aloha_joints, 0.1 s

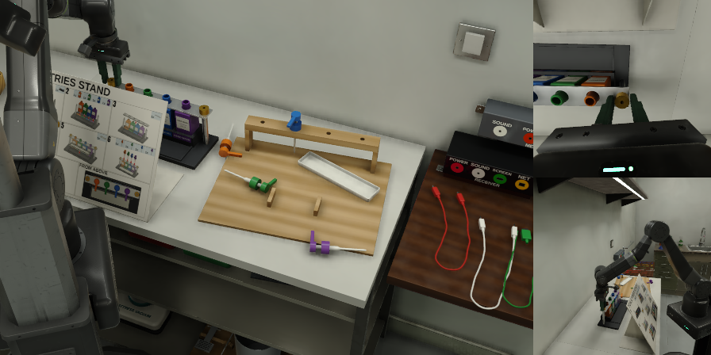R joints 14 48 74 0 58 -160, 596 -199 983, 0 0 -100, 55 83 -1, 28. Torso joints 533. Base. Camera -1065 -189 2095, 71 -19 -67, -25 -97 1
[0.239, 0.838, 1.285, -0.007, 1.020, -2.791, 0.26, 0.533, 0.000, 0.000, 0.000]

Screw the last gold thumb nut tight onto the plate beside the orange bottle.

[0.239, 0.838, 1.284, -0.006, 1.022, -2.854, 0.17, 0.533, 0.000, 0.000, 0.000]
